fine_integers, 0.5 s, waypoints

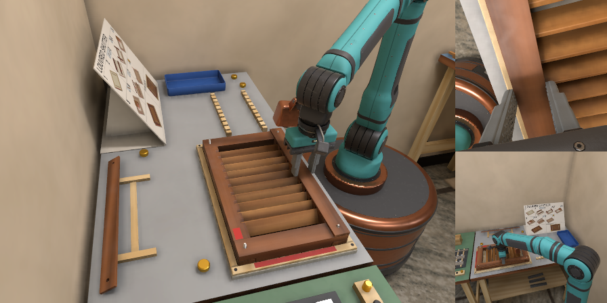R 497 384 62, 0 0 -100, 100 9 0, 35. Camera 793 966 607, -13 -77 -62, -99 16 2
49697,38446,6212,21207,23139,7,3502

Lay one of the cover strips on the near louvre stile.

49698,38446,6012,21226,23146,-35,4502
